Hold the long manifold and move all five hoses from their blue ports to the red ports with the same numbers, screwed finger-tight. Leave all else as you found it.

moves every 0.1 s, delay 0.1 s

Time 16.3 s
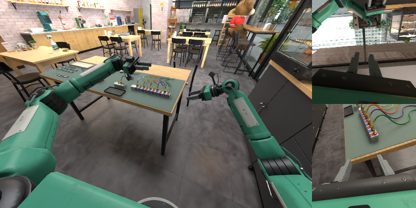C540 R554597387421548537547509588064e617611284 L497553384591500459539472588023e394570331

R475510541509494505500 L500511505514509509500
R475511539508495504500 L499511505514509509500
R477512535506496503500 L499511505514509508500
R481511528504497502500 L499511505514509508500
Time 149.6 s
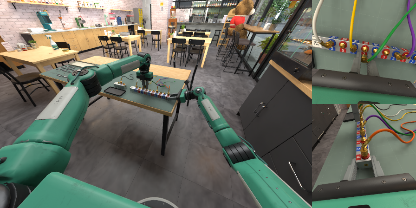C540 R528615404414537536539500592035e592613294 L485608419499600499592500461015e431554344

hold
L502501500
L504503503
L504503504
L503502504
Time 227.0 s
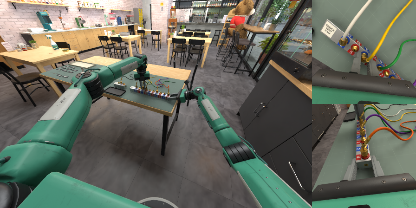C540 R528615404414537536538500592035e592613295 L480611425500600499595500532016e432557344

L500499498500488500500
hold
hold
hold
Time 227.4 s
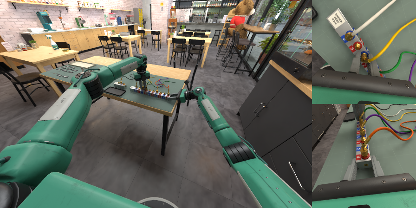C540 R528615404414537536538500592035e592613295 L480612425500600499591500542018e432557344

hold
L501499499500523500500
L501499499500547500500
L500499498500555500500
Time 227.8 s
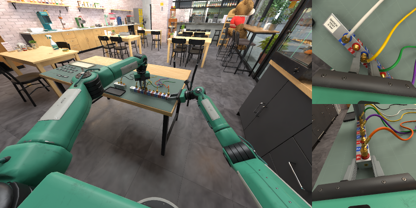C540 R528615404414537536538500592035e592613295 L480612425500600498600500509018e433558344

L500498498500555500500
L500499499500556500500
L501499499500556500500
L500499498500555499500
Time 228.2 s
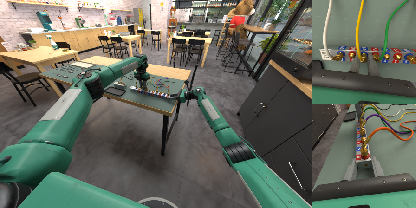C540 R528615404414537536538500592035e592613295 L480612425500600498573499432018e433558344

L500498498501547499492
L500499499501509500500
L501499499500468500493
L501499499500448500500
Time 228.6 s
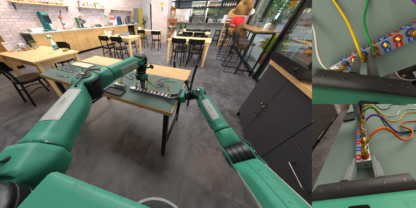C540 R528615404414537536538500592035e592613295 L480611425500600498561499421015e433558344

L500499498500444501500
L500499498500444501500
L500499498500443500500
L501499499500444500500
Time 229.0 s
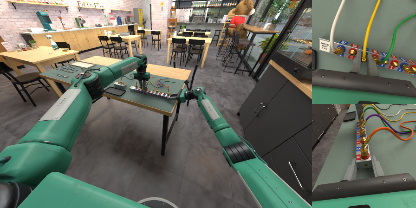C540 R528615404414537536538500592035e592613295 L480611425500600499600500493015e432558344

L501499499499448501510
L501499499500468500503
L500499498500488500500
L499499498500498500500
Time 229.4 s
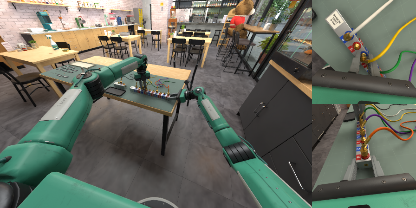C540 R527615404414537536538500592035e592613295 L480612425500600498591501542018e433558344

L500499498500504500500
L501499498500524500500
L501498499500544500500
L501498499501553500500
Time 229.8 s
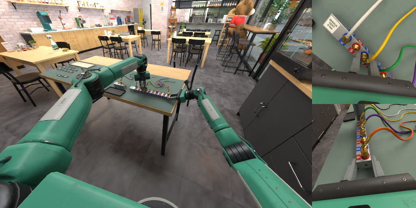C540 R528615404414537536538500592035e592613295 L480612425500600498600500509018e433558344

L500498498501555499500
L500499498500556499500
L500499499500556500500
L501499499500556500500
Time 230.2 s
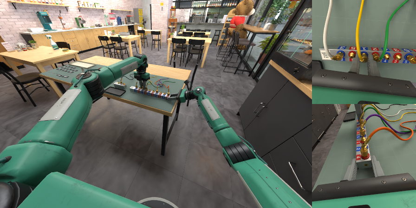C540 R528615404414537536538500592035e592613295 L480612425500600498573499432018e433558344

L500498498500548500492
L500499498500509500500
L500499498500467500500e505497500
L500499498500448500500
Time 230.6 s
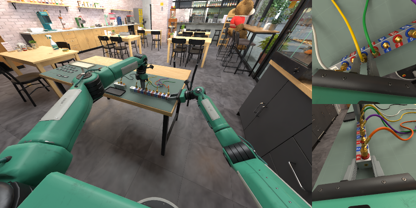C540 R527615404414537536538500592035e592613295 L480612425500600498561498421015e433557344

L500499498500444501493
L500499498500444501500
L500499498500444501500
L500499498500445500500
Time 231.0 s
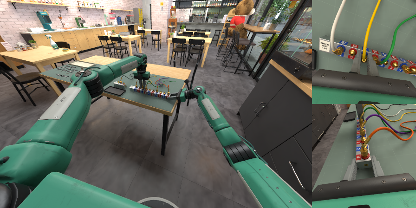C540 R522615406414537536539500592035e586613296 L474611426500600498600500493015e427556346

L501499498500449500510
L501499498500467501503
hold
L500498499500498500500
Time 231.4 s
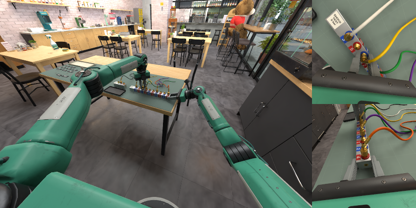C540 R522615406414537536539500592035e586613296 L474611426500600498591501541018e427556346

L500499499500504500500
L500499498500523500500
L500499498500544500500
L500498498500554500500
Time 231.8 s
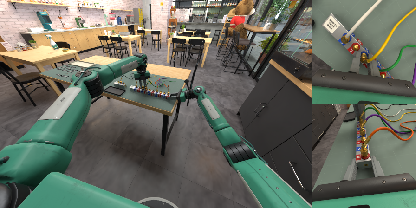C540 R522615406414537536539500592035e586613296 L474611426500600498600500509018e427557346

L501499499500556499500
L500499499500555499500
L500499498501556500500
L500498498501556500500
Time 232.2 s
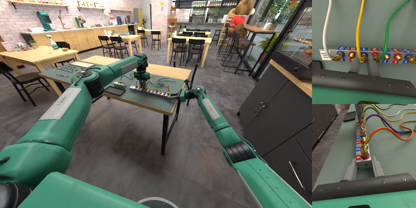C540 R522615406414537536539500592035e586613296 L474611426500600498573499432018e427557346

L500498499500552500500
L500499499500532500500
L501499498
hold
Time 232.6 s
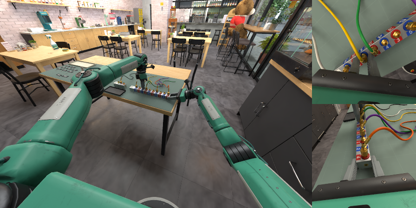C540 R522615406414537536539500592035e586613296 L474611426500600499531499405018e427557346

L500498498500500500492
hold
hold
L500499499500500500493
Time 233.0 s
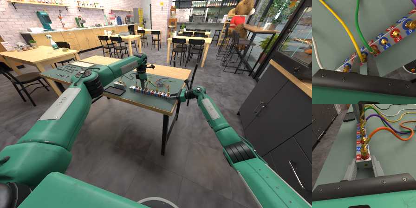C540 R522615406414537536539500592035e586613296 L474611426500600498531499405015e427557346

L500499499500498500500
L500499499500488500500
L500498499500478500500
L500497499500477500500
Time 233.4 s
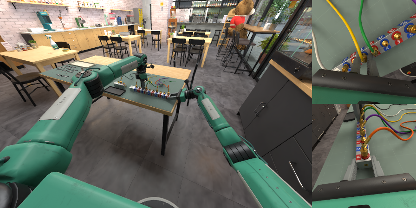C540 R522615406414537536539500592035e586613296 L474611426500600498547498412015e427557346

L500496499500478500500
L500496498500470500500
L500496498500461500500
L501496498500458500500
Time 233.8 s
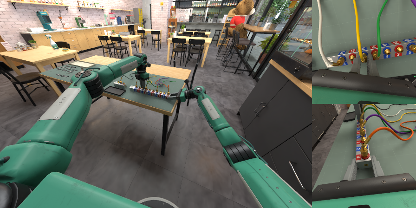C540 R522615406414537536539500592035e586613296 L474611426500600498581499442015e427557346

L501496498500457500500
L501496498500456501500
L500496498500456501500
L500499498500456500500
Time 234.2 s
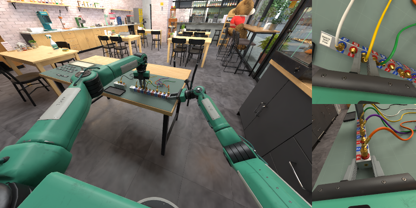C540 R522615406414537536539500592035e586613296 L474610426500600498600500503015e427557346

L500500499500459500500
L500500499500475500500
L501499498500491500500
hold
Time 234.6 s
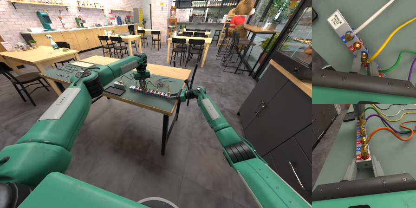C540 R522615406414537536539500592035e586613296 L474610426500600498591500542015e427557346

hold
L500499499500523500500
L500499499500546500500
L500499498500554500500
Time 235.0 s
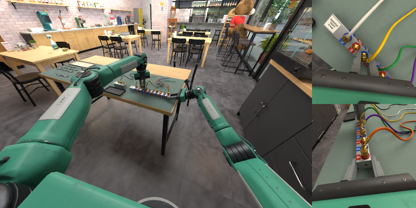C540 R522615406414537536539500592035e586613296 L474610427500600498600500509015e427557346

L500496498501552500500
L500488496501532500500
L501479493500511500500
L512476486
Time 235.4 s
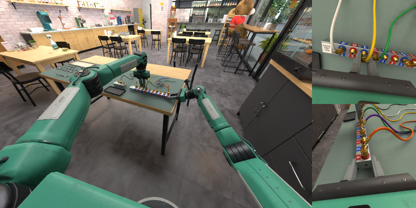C540 R522615406414537536539500592035e586613296 L474606425500600499592500460015e426555346

L526479480
L539487477
L547495477
L549499478
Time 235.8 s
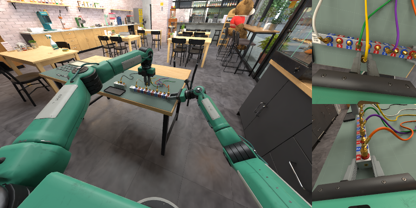C540 R522615406414537536539500592035e586613296 L489600417500600498592500461015e429552346

L546500479
L538504482
L529508486500500500500
L516513491
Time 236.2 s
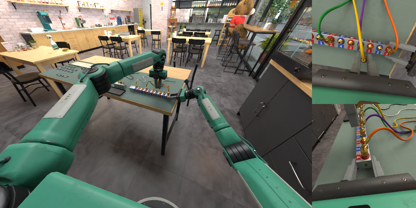C540 R522615406414537536539500592035e586613296 L506603409499600498592500461015e438553347

L505515495
L500510497
hold
hold
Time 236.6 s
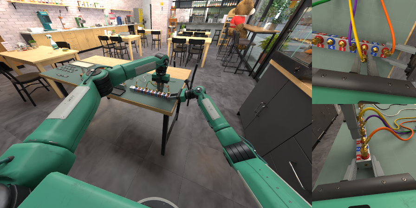C540 R522615406414537536539500592035e586613296 L507607408499600498592500461015e438555347

hold
L500501502
L500504505
L502504506
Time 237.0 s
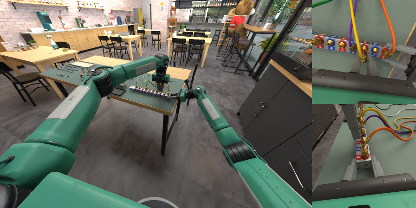C540 R522615406414537536539500592035e586613296 L507608409499600498592500461015e439556347

L503503506
L503503504501501500500
L501504502
L500503501
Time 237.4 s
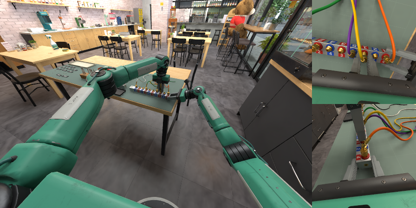C540 R522615406414537536539500592035e586613296 L508610412499600499592500460015e441557347

L500503500500503500500
L500501499500523500500
L500500499500544500500
L500500499500553500500
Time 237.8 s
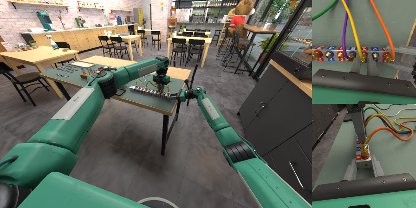C540 R522615406414537536539500592035e586613296 L508611412499600498573499432015e442557347

L500500499500551500500
L500500499500533500500
hold
hold
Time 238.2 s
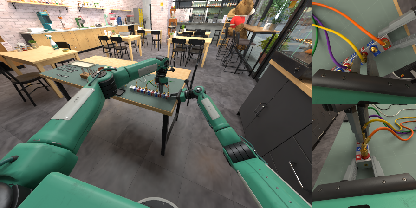C540 R522615406414537536539500592035e586613296 L508611412499600499532499405015e442558347

hold
L499500499500500500510
L499500499500500500503
hold
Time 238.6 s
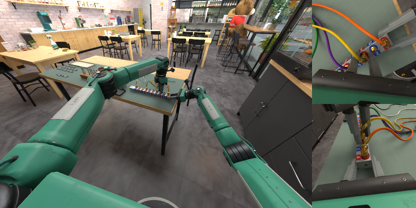C540 R522615406414537536539500592035e586613296 L508611412499600498532499405025e442558347

L500499498500496500500
L500498498501476500500
L501498499501456500500
L500499499500447500500
